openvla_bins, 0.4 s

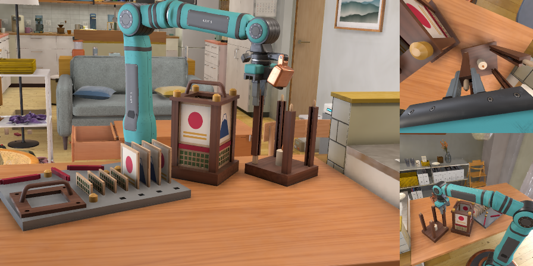R 190 -101 1614, -3 97 23, 71 -14 69, 22. Camera 519, 3 -97 -24

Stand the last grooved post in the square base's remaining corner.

127 136 129 128 128 128 0
